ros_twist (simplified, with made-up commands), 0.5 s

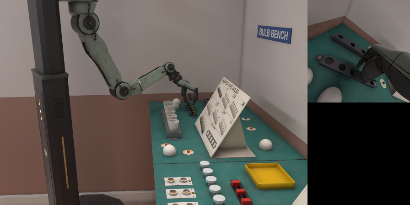R 712 -55 51, 6 -5 -100, 80 -59 8, 7, tips 20 37 149, 21 74 150, 7 52 90, -14 48 80. Base. Camera -460 -1529 593, 50 82 -28, 85 -53 -2

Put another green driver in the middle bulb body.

twist: {linear: {x: 0.001, y: 0.000, z: -0.009}, angular: {x: 0.00, y: 0.00, z: 0.00}}
gripper: {position: 0.000}
thumb: {thumb_x: 0.000, thumb_y: 0.009, thumb_z: 0.001}
index: {index_x: 0.000, index_y: -0.009, index_z: 0.000}
middle: {middle_x: 0.000, middle_y: 0.000, middle_z: 0.000}
ring: {ring_x: 0.000, ring_y: 0.000, ring_z: 0.000}
cmd_vel: {linear: {x: 0.000, y: 0.000}, angular: {z: 0.000}}
